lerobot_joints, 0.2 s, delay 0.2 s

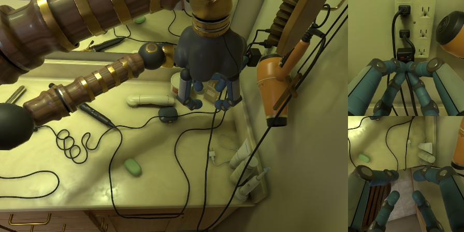R joints -58 89 71 113 -98 -97 69, 636 -230 433, 8 -18 -98, -58 -81 10, 46, tips 0 -33 179, 32 0 178, 0 32 178, -33 0 178. L joints -2 53 -45 54 -63 34 -125, 893 -306 337, 32 -95 0, -67 -22 71, 3, tips 0 12 176, 11 0 175, 0 -11 175, -12 0 175. Torso joints 399. Base. Camera 266 -212 852, 56 8 -82, 28 -96 10
{"right_j1.pos": -58.3, "right_j2.pos": 88.7, "right_j3.pos": 70.7, "right_j4.pos": 112.9, "right_j5.pos": -98.3, "right_j6.pos": -96.6, "right_j7.pos": 69.1, "right_grip.pos": 23, "right_thumb_x.pos": 0.0, "right_thumb_y.pos": -33.0, "right_thumb_z.pos": 178.5, "right_index_x.pos": 32.3, "right_index_y.pos": -0.5, "right_index_z.pos": 178.2, "right_middle_x.pos": -0.1, "right_middle_y.pos": 32.2, "right_middle_z.pos": 178.4, "right_ring_x.pos": -32.8, "right_ring_y.pos": 0.2, "right_ring_z.pos": 178.4, "left_j1.pos": -2.4, "left_j2.pos": 53.3, "left_j3.pos": -45.5, "left_j4.pos": 53.8, "left_j5.pos": -63.2, "left_j6.pos": 33.9, "left_j7.pos": -125.0, "left_grip.pos": 1, "left_thumb_x.pos": 0.0, "left_thumb_y.pos": 11.7, "left_thumb_z.pos": 176.0, "left_index_x.pos": 10.8, "left_index_y.pos": -0.1, "left_index_z.pos": 175.4, "left_middle_x.pos": 0.0, "left_middle_y.pos": -10.7, "left_middle_z.pos": 175.4, "left_ring_x.pos": -11.9, "left_ring_y.pos": 0.0, "left_ring_z.pos": 175.3, "t1.pos": 398.8, "forward.pos": 0.0, "left.pos": 0.0, "turn_left.pos": 0.0}

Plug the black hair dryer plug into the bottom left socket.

{"right_j1.pos": -58.3, "right_j2.pos": 88.8, "right_j3.pos": 70.8, "right_j4.pos": 112.9, "right_j5.pos": -98.3, "right_j6.pos": -96.6, "right_j7.pos": 69.1, "right_grip.pos": 23, "right_thumb_x.pos": 0.0, "right_thumb_y.pos": -33.1, "right_thumb_z.pos": 178.5, "right_index_x.pos": 32.7, "right_index_y.pos": -0.4, "right_index_z.pos": 178.4, "right_middle_x.pos": -0.1, "right_middle_y.pos": 32.8, "right_middle_z.pos": 178.3, "right_ring_x.pos": -33.2, "right_ring_y.pos": 0.2, "right_ring_z.pos": 178.6, "left_j1.pos": -2.5, "left_j2.pos": 53.6, "left_j3.pos": -45.5, "left_j4.pos": 53.6, "left_j5.pos": -63.3, "left_j6.pos": 33.8, "left_j7.pos": -124.9, "left_grip.pos": 0, "left_thumb_x.pos": 0.0, "left_thumb_y.pos": -7.2, "left_thumb_z.pos": 163.1, "left_index_x.pos": -16.9, "left_index_y.pos": -0.1, "left_index_z.pos": 155.4, "left_middle_x.pos": 0.3, "left_middle_y.pos": 17.1, "left_middle_z.pos": 155.1, "left_ring_x.pos": 16.0, "left_ring_y.pos": -0.2, "left_ring_z.pos": 155.1, "t1.pos": 398.9, "forward.pos": 0.1, "left.pos": -0.2, "turn_left.pos": 0.0}
